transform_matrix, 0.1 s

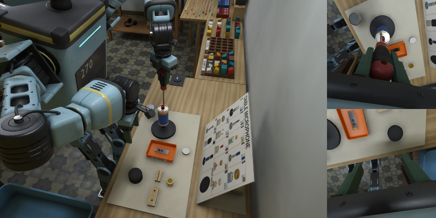R 334 -218 251, 0 -1 -100, 3 -100 1, 74. L 394 28 323, 0 0 -100, 84 -54 0, 31. Base. Camera 582 -687 889, -18 68 -71, 97 24 -2
right matrix: 1.000 0.028 -0.002 0.334 0.028 -1.000 -0.013 -0.218 -0.003 0.013 -1.000 0.251; gripper: 0.074
left matrix: 0.542 0.840 0.002 0.394 0.840 -0.542 0.002 0.028 0.002 0.001 -1.000 0.323; gripper: 0.031
base: 0.000 0.000 0.000

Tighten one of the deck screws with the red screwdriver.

right matrix: 1.000 0.028 -0.002 0.334 0.028 -1.000 -0.013 -0.218 -0.002 0.013 -1.000 0.251
left matrix: 0.869 0.495 0.003 0.396 0.495 -0.869 -0.003 0.027 0.001 0.004 -1.000 0.319; gripper: 0.000
